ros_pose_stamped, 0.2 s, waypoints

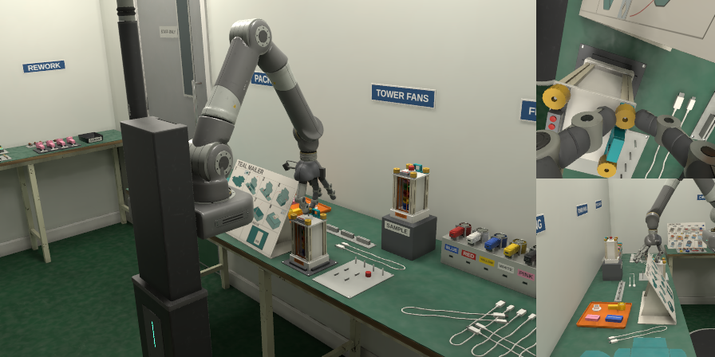R 500 56 197, -1 0 -100, 97 26 -1, 17, tips 0 -22 175, 30 119 161, 0 18 177, -30 118 162. Base. Camera -709 -1259 881, 59 75 -31, 78 -63 -4
pose: {position: {x: 0.5002, y: 0.0564, z: 0.1965}, orientation: {x: -0.610, y: -0.792, z: 0.001, w: 0.003}}
gripper: {position: 0.0167}
thumb: {thumb_x: 0.0000, thumb_y: -0.0217, thumb_z: 0.1752}
index: {index_x: 0.0303, index_y: 0.1189, index_z: 0.1615}
middle: {middle_x: 0.0000, middle_y: 0.0183, middle_z: 0.1773}
ring: {ring_x: -0.0303, ring_y: 0.1182, ring_z: 0.1621}
base: {forward: 0.0000, left: 0.0000, turn_left: 0.000}

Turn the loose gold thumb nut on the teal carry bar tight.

pose: {position: {x: 0.4993, y: 0.0568, z: 0.1966}, orientation: {x: -0.739, y: -0.674, z: 0.000, w: 0.003}}
gripper: {position: 0.0017}
thumb: {thumb_x: 0.0000, thumb_y: -0.0137, thumb_z: 0.1725}
index: {index_x: 0.0303, index_y: 0.1108, index_z: 0.1675}
middle: {middle_x: 0.0000, middle_y: 0.0053, middle_z: 0.1728}
ring: {ring_x: -0.0303, ring_y: 0.1104, ring_z: 0.1674}
base: {forward: -0.0002, left: 0.0000, turn_left: 0.000}
